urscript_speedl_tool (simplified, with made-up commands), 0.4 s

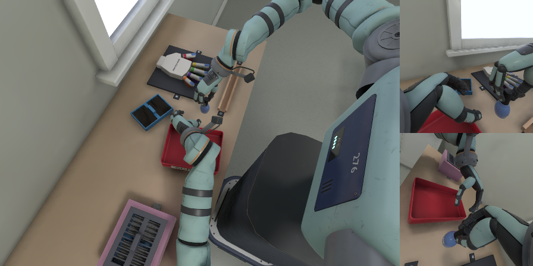R 45 596 402, 0 100 0, -86 0 -52, 9, tips 12 26 105, 21 48 106, 5 48 105. L -5 600 340, 30 71 64, 91 0 -42, 46, tips 13 -10 105, 17 -69 106, 3 -69 105. Base. Camera 1513, 4 90 43, 100 -5 0

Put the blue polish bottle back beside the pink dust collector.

right: speedl(in_tool([0.165, 0.172, -0.019, 0.01, 0.00, -0.09]), a=5)
right: rq_move(255)
right: set_thumb([0.000, 0.000, 0.000])
right: set_index([0.000, 0.000, 0.000])
right: set_middle([0.000, 0.000, 0.000])
left: speedl(in_tool([-0.160, -0.059, -0.197, 0.00, -0.56, 0.02]), a=5)
left: rq_move(108)
left: set_thumb([0.000, 0.000, 0.000])
left: set_index([0.000, 0.000, 0.000])
left: set_middle([0.000, 0.000, 0.000])
set_base([0.000, 0.000, 0.000])
